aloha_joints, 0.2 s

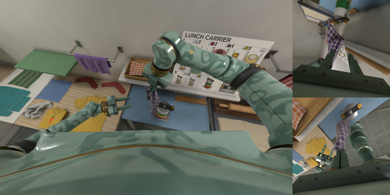R joints 64 23 -71 116 -147 120 80, 335 -30 521, -3 17 -99, -57 -81 -12, 2. L joints 6 41 -44 88 155 -49 -105, 347 109 358, 28 -95 -13, 96 28 1, 45. Torso joints 669. Base. Camera 77 0 909, 48 0 -88, -1 -100 0
[0.104, 0.712, -0.764, 1.529, 2.705, -0.860, -1.838, 0.41, 1.125, 0.409, -1.238, 2.025, -2.567, 2.102, 1.395, 0.02, 0.669, 0.000, 0.000, 0.000]

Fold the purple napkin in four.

[0.052, 0.671, -0.716, 1.546, 2.667, -0.816, -1.874, 0.36, 1.126, 0.410, -1.237, 2.027, -2.566, 2.103, 1.395, 0.00, 0.668, 0.000, 0.000, 0.000]
